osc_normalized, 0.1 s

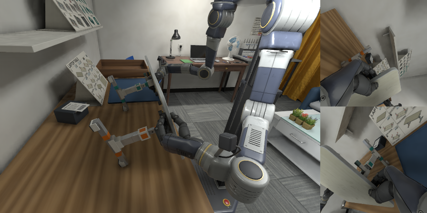R 416 -194 954, -13 99 -10, 95 10 -30, 10, tips 14 34 124, 19 59 125, 3 59 126, -12 59 122, -28 55 109. L 411 300 1051, 9 -98 20, -95 -3 30, 8, tips 13 -36 124, 22 -57 125, 3 -61 125, -13 -60 121, -28 -59 109. Base. Camera 482 657 1298, -11 -86 -51, -99 9 5

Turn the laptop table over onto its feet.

[0.002, -0.001, 0.052, -0.011, 0.067, -0.002, 1.00, 0.000, 0.000, 0.000, 0.000, 0.000, 0.000, 0.000, 0.000, 0.000, 0.000, 0.000, 0.000, 0.000, 0.000, 0.000, 0.029, 0.003, 0.039, 0.005, 0.067, -0.002, 1.00, 0.000, 0.000, 0.000, 0.000, 0.000, 0.000, 0.000, 0.000, 0.000, 0.000, 0.000, 0.000, 0.000, 0.000, 0.000, 0.000, 0.000, 0.000]
